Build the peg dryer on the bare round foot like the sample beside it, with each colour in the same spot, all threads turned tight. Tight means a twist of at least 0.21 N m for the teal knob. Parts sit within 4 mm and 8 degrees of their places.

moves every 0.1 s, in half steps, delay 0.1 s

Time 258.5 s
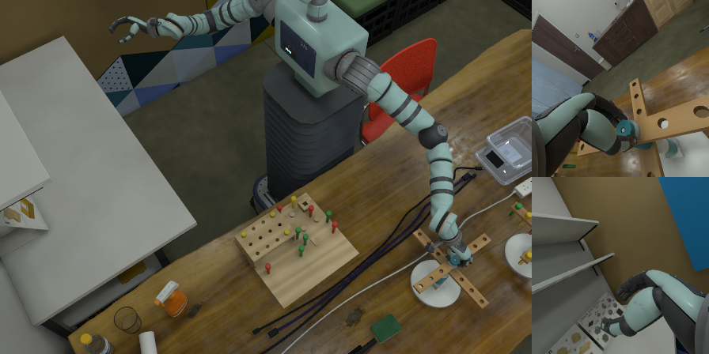C561 R363813569419522446442485580042t513512604i518567605m503567605e436854626 L643896391500600501418499557023t514478604i518443605m503442605e626839478

L501494502498534499500
Lt498489497i500507498
Lt498490498
Lt498494498i500504499m500503499
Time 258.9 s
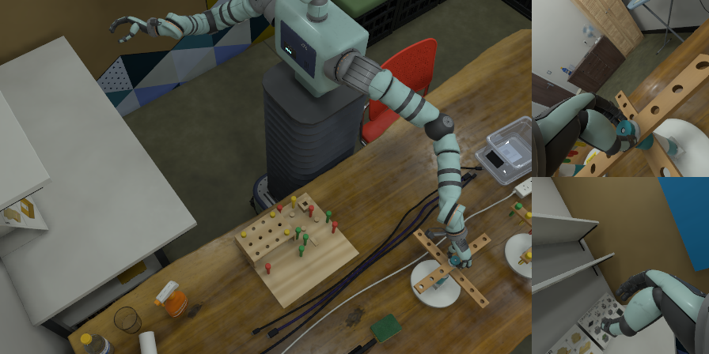C561 R363813569419522446442485580042t513512604i518567605m503567605e436854626 L643896391500600500441500581023t514478604i518443605m504442605e630836483

hold
hold
Lt499492498
L499494504500502500500t499491498
Lt499490498i500505499
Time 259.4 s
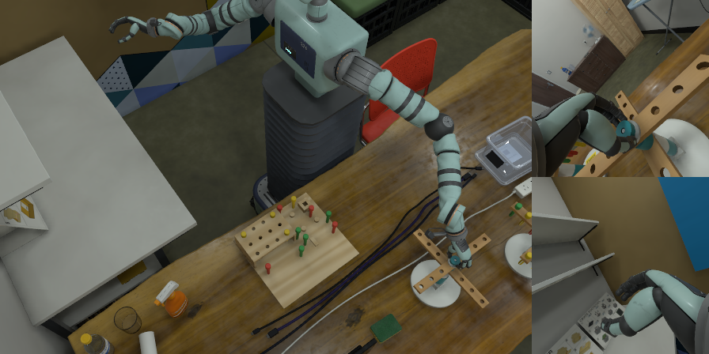C561 R363813569419523446442485580042t513512604i518567605m503567605e436854626 L643896391500600500441500581024t513479604i518443605m503442605e630836483

hold
hold
L499494502500496500500t499496499i500503499m500502499
L499494502500494500500t500501500i499500500m500501500
L499494502500492500500i500499500m500499500
